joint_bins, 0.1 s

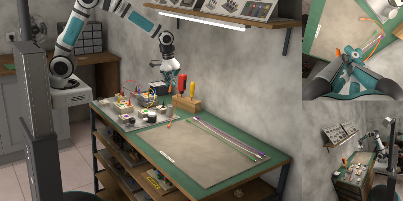R joints 28 17 105 -1 47 -12, 542 -265 289, 15 -10 -98, 95 -26 17, 23, tips 0 8 140, -28 0 128, 6 -27 133, 21 -8 134, 11 18 136. Torso joints 750. Base. Camera -353 -1459 817, 50 78 -38, 85 -53 2

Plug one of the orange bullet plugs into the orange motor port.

134 134 124 124 127 109 104 128 128 128 128 128 128 128 128 128 128 128 128 128 128 128 128 128 128 128
